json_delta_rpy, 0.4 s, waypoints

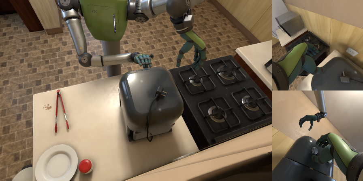R 424 294 232, 95 31 0, 0 -1 100, 45, tips 15 17 124, 21 77 125, 4 76 125, -12 77 122, -28 81 110. L 542 433 426, 39 -7 -92, 2 -100 8, 61, tips 15 -9 125, 21 -85 125, 4 -84 125, -13 -85 122, -28 -87 109. Camera 954 230 876, -52 1 -86, -8 100 6

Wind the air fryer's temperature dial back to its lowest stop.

{"right": {"position": {"x": 8.7, "y": 3.5, "z": -2.1}, "grip": 0.33, "thumb": {"thumb_x": 0.0, "thumb_y": 6.9, "thumb_z": 0.0}, "index": {"index_x": 0.0, "index_y": -6.8, "index_z": 0.0}, "middle": {"middle_x": 0.0, "middle_y": -8.1, "middle_z": 0.0}, "ring": {"ring_x": 0.0, "ring_y": -9.4, "ring_z": 0.0}, "little": {"little_x": 0.0, "little_y": -5.7, "little_z": 0.0}}, "left": {"position": {"x": -0.2, "y": 0.1, "z": 0.0}, "thumb": {"thumb_x": 0.5, "thumb_y": -0.5, "thumb_z": -0.2}, "index": {"index_x": 0.0, "index_y": -0.1, "index_z": 0.2}, "middle": {"middle_x": 0.0, "middle_y": 0.7, "middle_z": 0.0}, "ring": {"ring_x": 0.2, "ring_y": -0.5, "ring_z": 0.0}, "little": {"little_x": 0.1, "little_y": -0.2, "little_z": 0.0}}}
